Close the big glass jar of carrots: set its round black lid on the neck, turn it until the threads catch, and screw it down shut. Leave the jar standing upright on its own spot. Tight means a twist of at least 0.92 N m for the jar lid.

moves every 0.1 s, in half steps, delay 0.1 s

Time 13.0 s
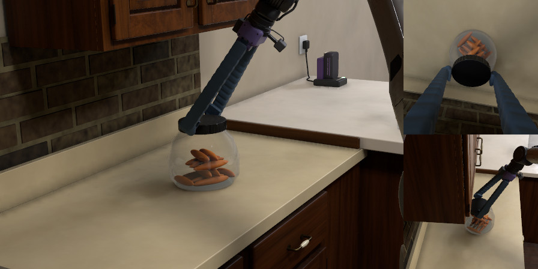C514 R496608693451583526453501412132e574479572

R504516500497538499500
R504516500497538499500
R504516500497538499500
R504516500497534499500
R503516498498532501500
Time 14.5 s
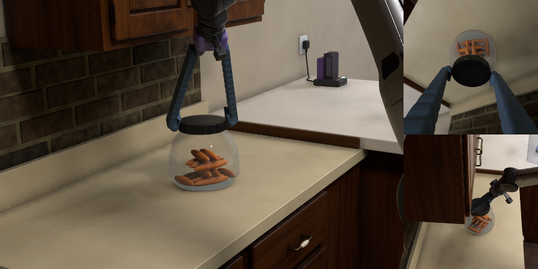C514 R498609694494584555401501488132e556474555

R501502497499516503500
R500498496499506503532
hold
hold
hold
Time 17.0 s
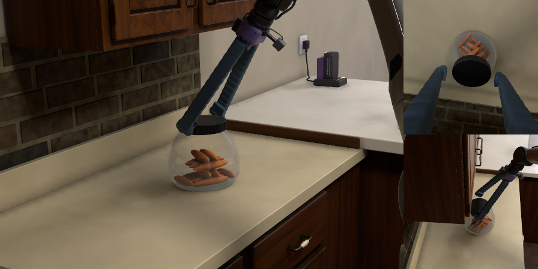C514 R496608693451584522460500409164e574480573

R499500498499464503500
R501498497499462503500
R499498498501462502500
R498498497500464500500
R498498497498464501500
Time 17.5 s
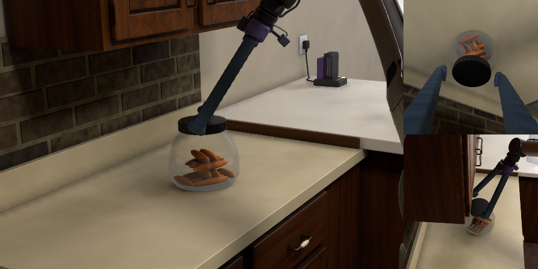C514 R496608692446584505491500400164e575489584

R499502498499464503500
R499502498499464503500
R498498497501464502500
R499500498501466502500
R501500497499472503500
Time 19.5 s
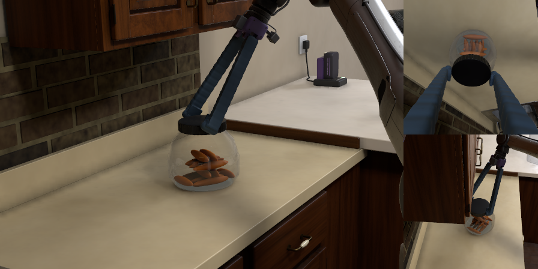C514 R495608691448584483532500405131e572513605

R498518501500536500500
R498518501500536500500
R499518503500536500500
R501518502499538498500
R501518502499538498500
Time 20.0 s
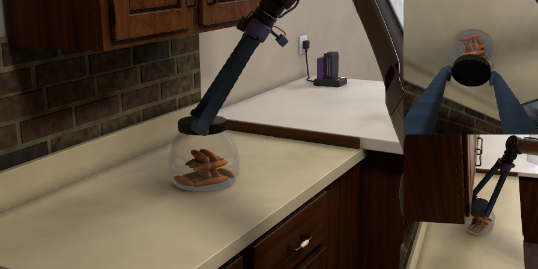C514 R495608691445584501499500400131e575495590

R501518502500536500500
R501518502500536500500
R501518502500538500500
R503516501500538500500
R503516501500536500500
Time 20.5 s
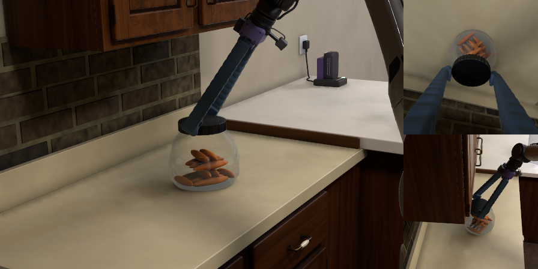C514 R495609692449584520463500407131e574482576

R503516501500536500500
R503516501500538500500
R503516501500538500500
R503516501500536500500
R503516501500536500500
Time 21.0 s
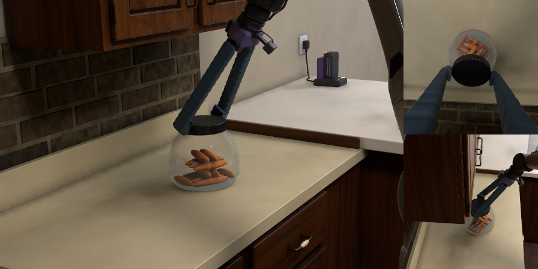C514 R496609693460584536433500426131e571475564

R503516501500534500500
R502516499500532500500
R502516499501530502500
R502516499501528502500
R501516497500528500500
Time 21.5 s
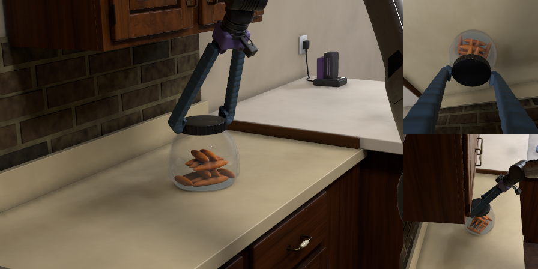C514 R497609694474584548412500453131e565472557

R501516497500528500500
R501516497500528500500
R499516498500528500500
R499516498500532500500
R499514498501532502500
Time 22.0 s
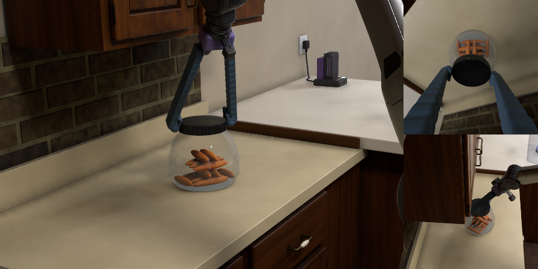C514 R498609694487584552403500475131e560472555

R499510498501528502500
R500506500501522502500
R499500498500512500500
R499496498500504500532
hold
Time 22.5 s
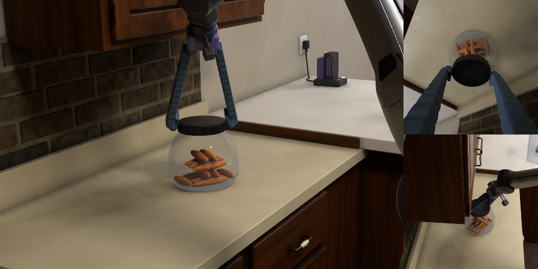C514 R498609694497584554400500494131e554474555

hold
hold
R500496500500498500500
R500494500501490502500
R500490500501480502500
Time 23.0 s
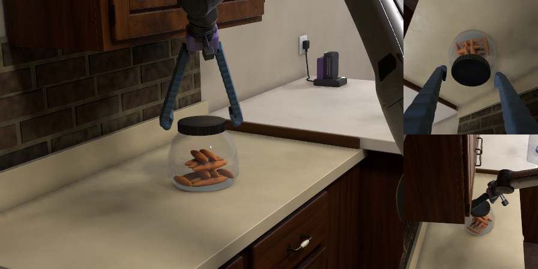C514 R497608694496584554400500493164e554474555

R502486499500470500500
R498484501500466500500
R499478503500466500500
R498478501498468501500
R497480499498468501500
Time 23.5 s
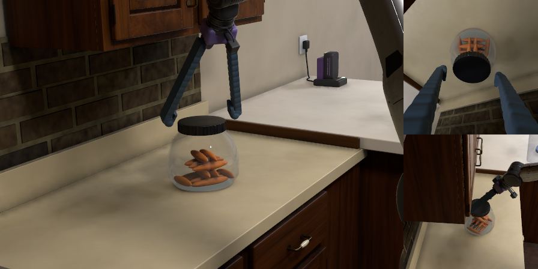C514 R497604694481584551406500465164e562471553

R498482501500468500500
R497482499500468500500
R497486499500466500500
R499492498500464500500
R499496498500462500500
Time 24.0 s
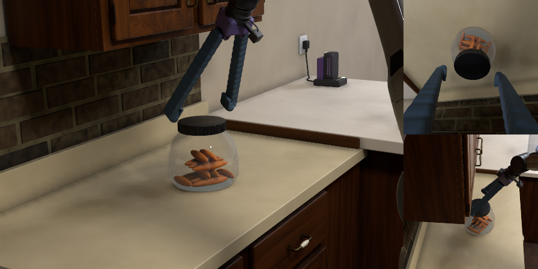C514 R496601694466584542422500438164e568471556

R496498497500460500460
R496500497501460502460
R498498497499462503460
R499498498498462501460
R496500497500462500463
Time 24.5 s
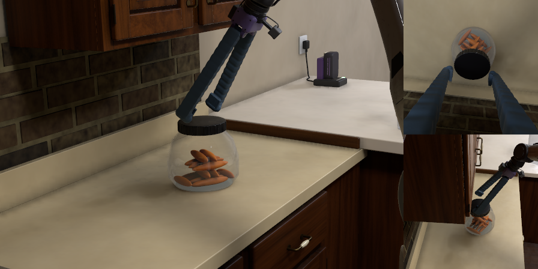C514 R495600693453584527449500414117e573475565

R498500497501470502500
R500498496501478502500
R502498499501488502500
R500498500
R501496497500500500500
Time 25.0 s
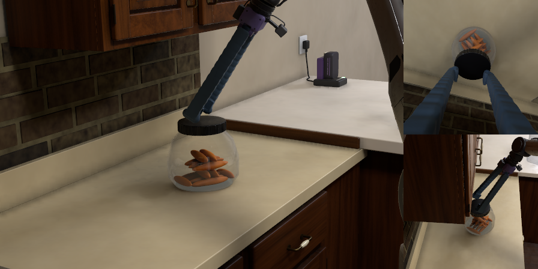C514 R495600692448584517469500405086e575481574

hold
R500500500
hold
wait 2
R501498502
hold
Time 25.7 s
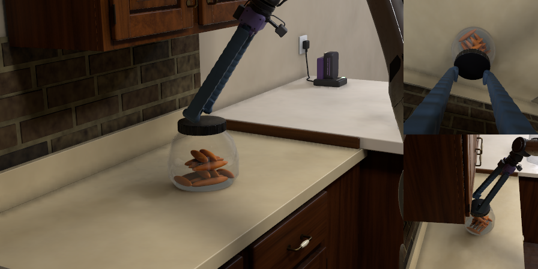C514 R495600692448584517469500405086e575481574

hold
hold
R496510497
R495522496500502500500
R497520499500514500500
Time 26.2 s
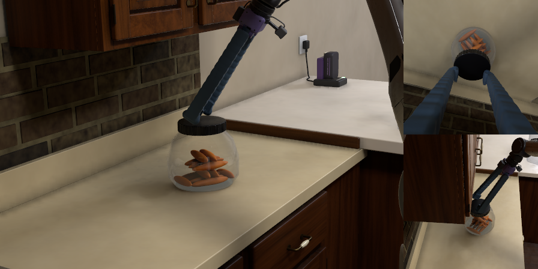C514 R495602692448584517469500405086e575481574

R498520501500526500500
R498526501499534498500
R497530504499538498500
R497534504499538498500
R497538504499538498500
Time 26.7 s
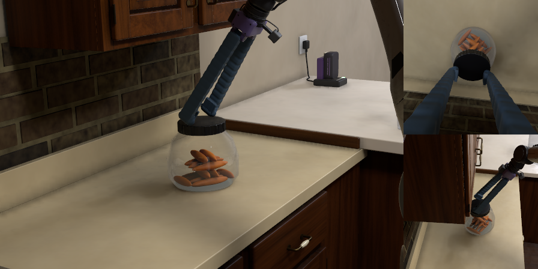C514 R495602693455583531444500417086e573476566

R497540504499538498500
R499540503497538499500
R499540503498536501500
R497538504500532500500
R497538504498530501500
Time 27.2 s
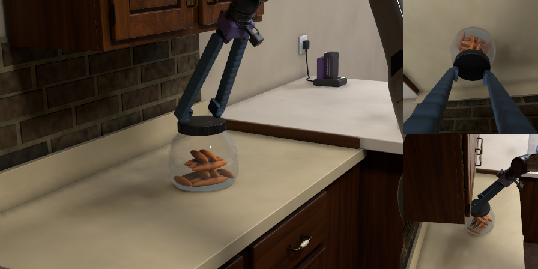C514 R496602694468583545418500442086e568471557

R497538504497530499500
R497538504497530499500
R499538503498528501500
R501538502500524500500
R503538501498520501500
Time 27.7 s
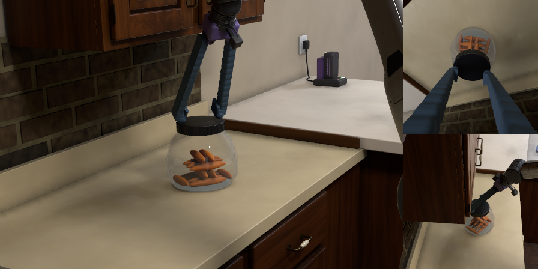C514 R496602694480584551407500464086e563471554

R503538501498516501500
R503538501497514499500
R504538500497512499500
R504538503497512499500
R505538502497512499500
